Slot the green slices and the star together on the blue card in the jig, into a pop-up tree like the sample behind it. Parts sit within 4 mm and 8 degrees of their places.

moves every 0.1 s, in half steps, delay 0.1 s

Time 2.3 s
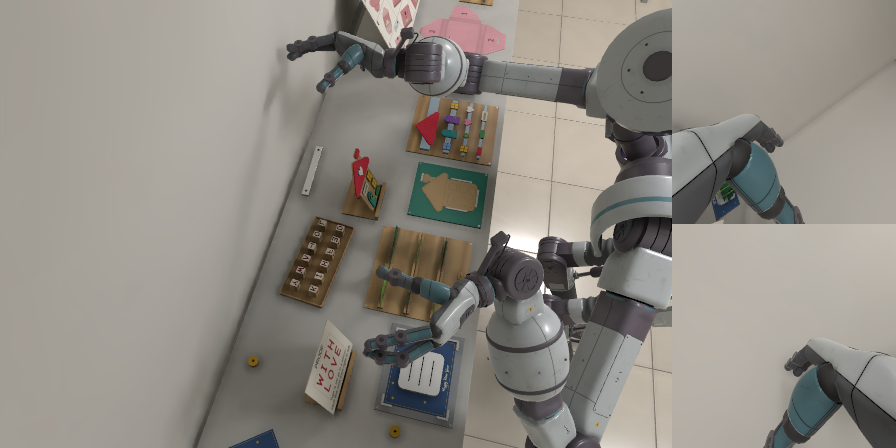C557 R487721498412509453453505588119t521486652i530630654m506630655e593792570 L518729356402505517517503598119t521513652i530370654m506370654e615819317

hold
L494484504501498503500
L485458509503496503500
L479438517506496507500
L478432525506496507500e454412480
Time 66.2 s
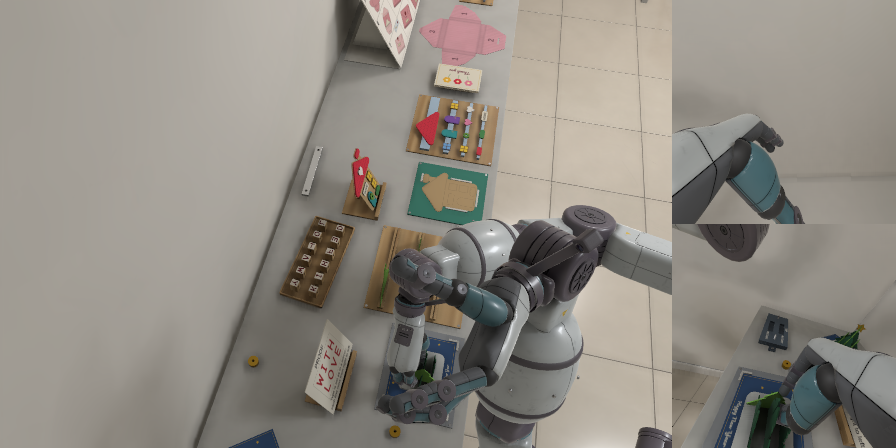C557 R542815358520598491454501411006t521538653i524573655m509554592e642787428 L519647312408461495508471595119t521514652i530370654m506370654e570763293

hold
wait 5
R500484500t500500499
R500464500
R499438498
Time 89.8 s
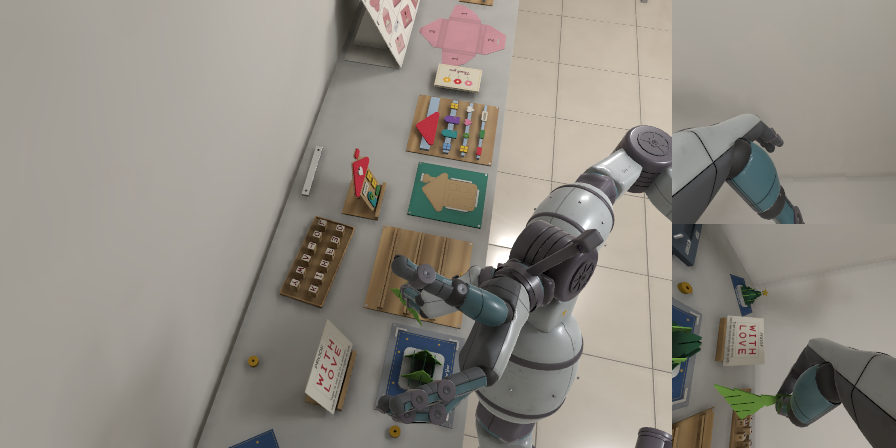C557 R539778389447564556419479446000t521549652i525565655m509556578e669753456 L519647312408460495508471595119t521514652i530370654m506370654e570763293

R521486451497460499500
R521490451497460499500
R519490452499460498500
R521494451499460498500
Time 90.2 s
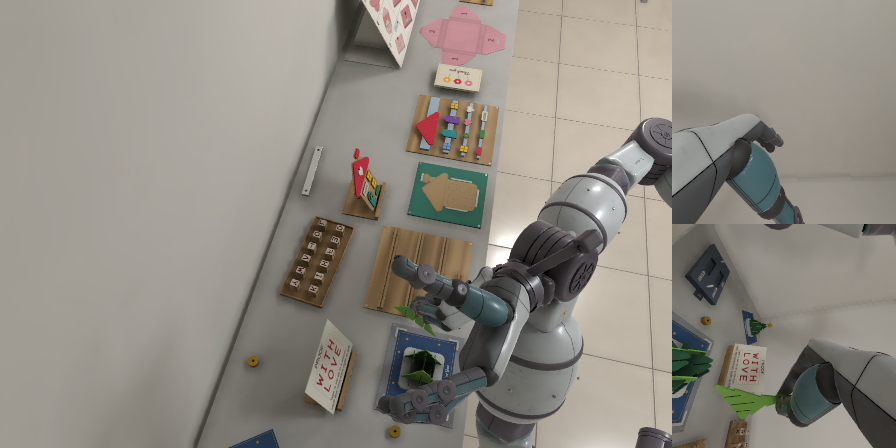C557 R544774377432563537439479424000t521549652i525565655m509556578e675750460 L519647312408460495508471595119t521514652i530370654m506370654e570763293

R521494451497460499500
R521502451497460499500
R517508456499462498500e510466501
R511520469499474498500e503476498
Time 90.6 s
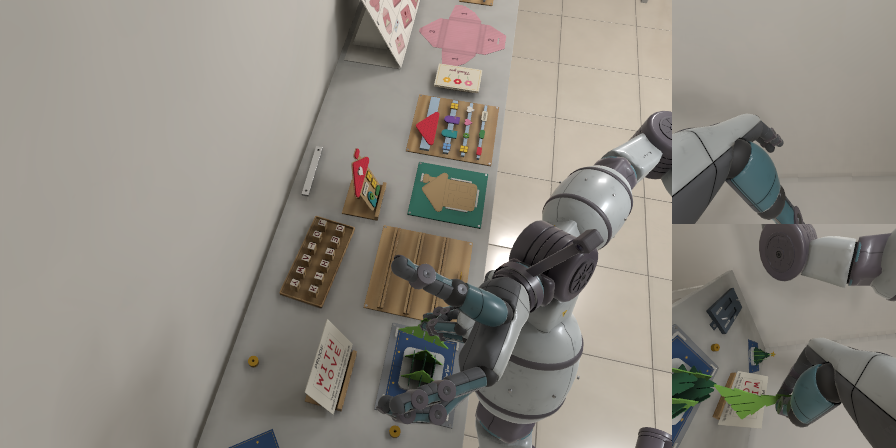C557 R548774366425564517462479410000t521549652i525565655m509556578e678745461 L519647312408460495508471595119t521514652i530370654m506370654e570764293

R505526485499486498500
R502524496
hold
hold
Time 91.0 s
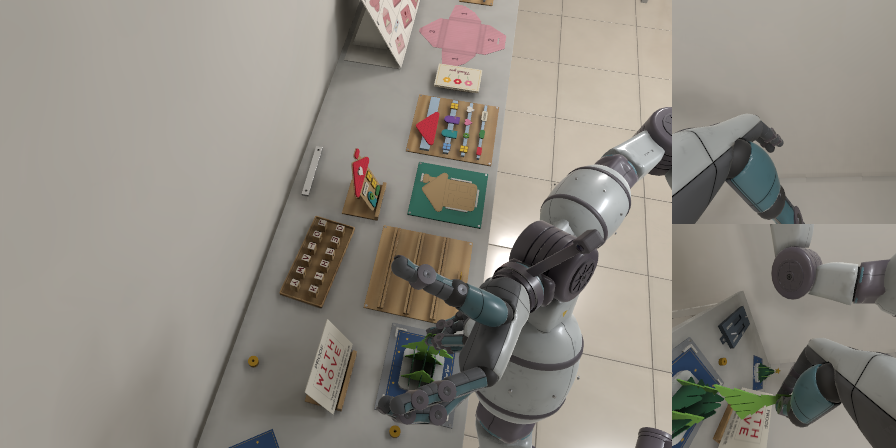C557 R549778363424564510470479407000t521549652i525565655m509556578e679745461 L518647312408461495508471595119t521514652i530370654m506370654e570764293

hold
Rt503512496
hold
hold
hold
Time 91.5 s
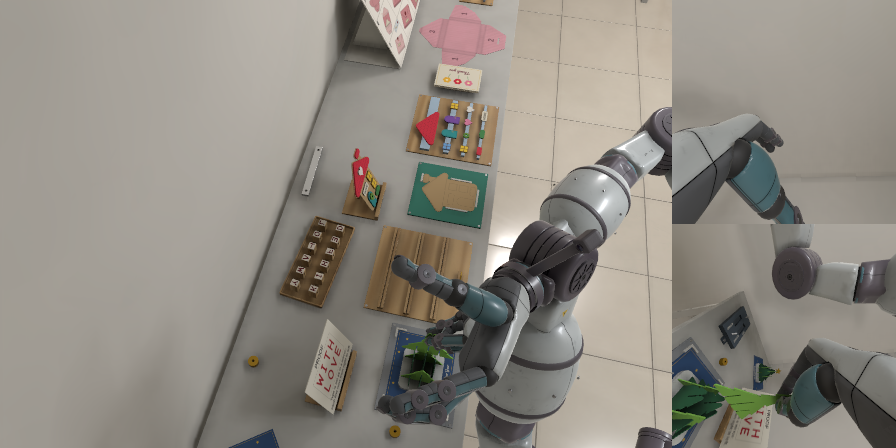C557 R549778363424564510470479407000t522549652i525565655m509556578e679745461 L519647312408461495508471595119t521514652i530370654m506370654e570763293

hold
R500510500496498500500
R499520503491496501500
R500518504
R499508503
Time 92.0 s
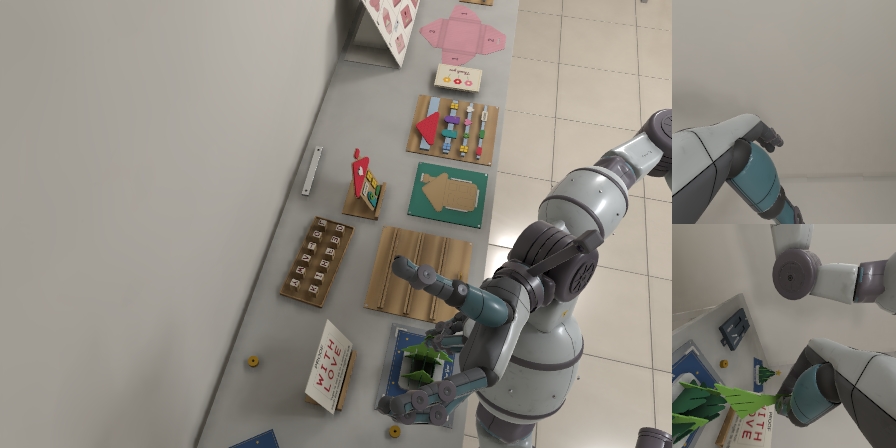C557 R549781364424565506471475408000t522549652i525565655m509556578e680747462 L519647312408461495508471595119t521514652i530370654m506370654e570763293

hold
hold
hold
hold
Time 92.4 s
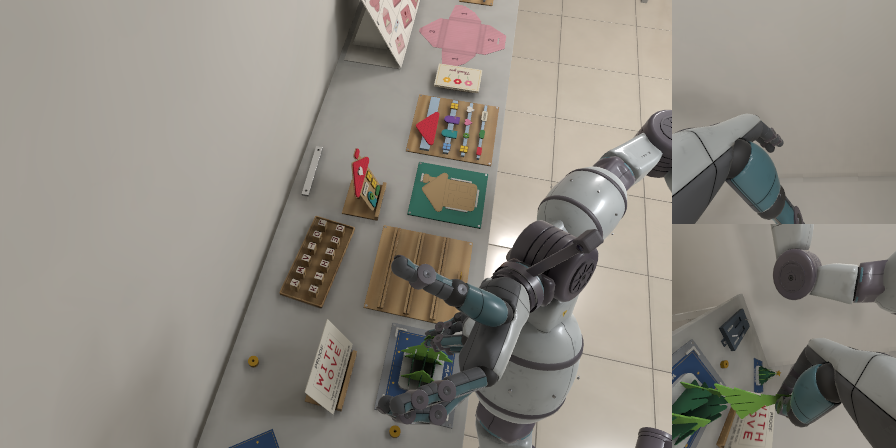C557 R549781363424564506471475408000t522549652i525565655m509556578e680747462 L519647312408461495508471595119t521514652i530370654m506370654e570763293

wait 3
R500502500500498500500
R501508502
R501512502
R500514500
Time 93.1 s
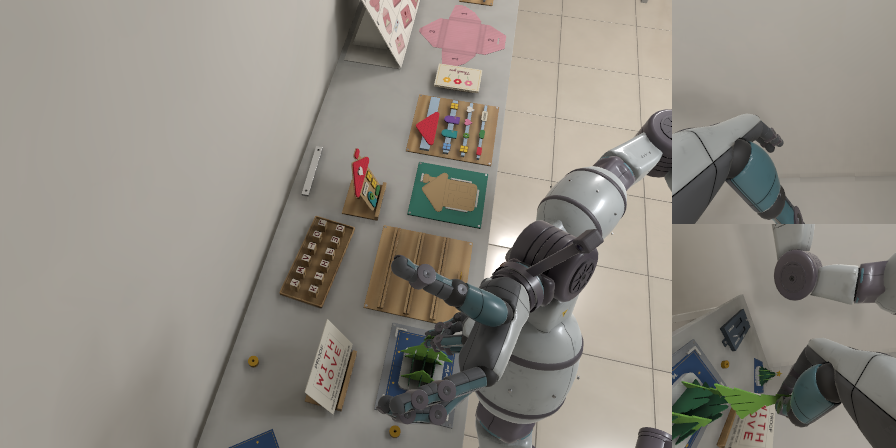C557 R549782364424564505472475407000t522549652i525565655m509556578e680748462 L519647312408461495508471595119t521514652i530370654m506370654e570763293

R500512500
R500512500
R500512500
R500512500
